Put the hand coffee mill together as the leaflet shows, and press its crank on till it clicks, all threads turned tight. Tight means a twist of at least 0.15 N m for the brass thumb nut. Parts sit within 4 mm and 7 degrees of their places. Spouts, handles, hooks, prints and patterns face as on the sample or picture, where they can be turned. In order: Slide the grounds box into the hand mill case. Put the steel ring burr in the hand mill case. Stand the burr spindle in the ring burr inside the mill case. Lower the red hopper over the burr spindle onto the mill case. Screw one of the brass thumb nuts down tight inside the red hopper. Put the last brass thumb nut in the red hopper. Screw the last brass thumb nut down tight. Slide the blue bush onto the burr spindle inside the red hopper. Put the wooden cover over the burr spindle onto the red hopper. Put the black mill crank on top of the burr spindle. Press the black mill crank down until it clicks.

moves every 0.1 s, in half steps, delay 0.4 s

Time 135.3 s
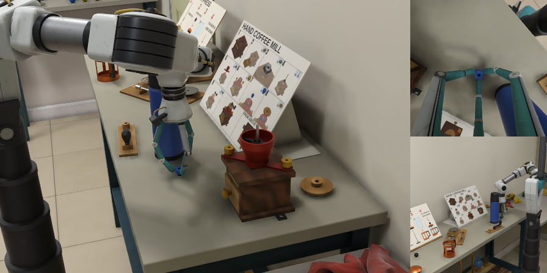C527 R472676547501600500455500589022t500484700i515509700m485509700e467566468

R497480502i480489492m520489492
R498456501i479489492
R507422495
R515394487e469466456
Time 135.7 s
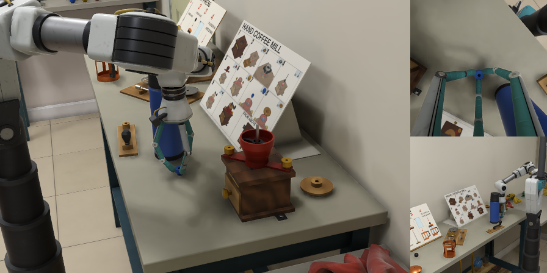C527 R472676547501600500455500589018t500487698i514508699m486508699e467566468

R532380475500498500500
R548378464
R569388452498496501500
R582398443
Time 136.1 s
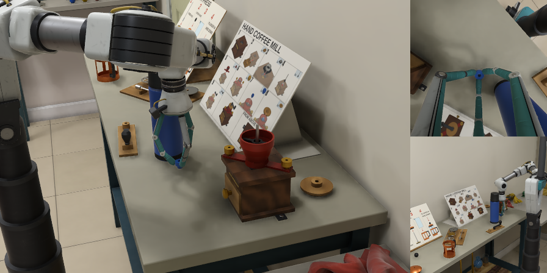C527 R473666547501600500455500589017t500487698i514508699m486508699e465563464

R589408435500496500500
R592412433500496500500
R594416432500494500500
R597416432
